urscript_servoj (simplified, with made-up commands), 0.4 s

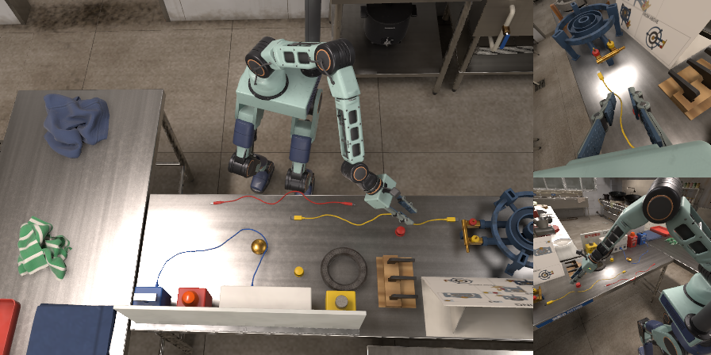R joints -71 47 -27 99 104 40 61, 360 603 102, 3 72 -69, 100 -4 1, 31. Torso joints 343. Base. Camera 1092 478 1758, -39 -20 -90, -32 94 -7
servoj([-1.2421, 0.8243, -0.4704, 1.7251, 1.8194, 0.6999, 1.0669])
rq_move(198)
set_torso([0.343])
set_base([0.000, 0.000, 0.0000])

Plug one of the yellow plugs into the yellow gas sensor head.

servoj([-1.3047, 0.9627, -0.4509, 1.4413, 1.5991, 0.7005, 1.3254])
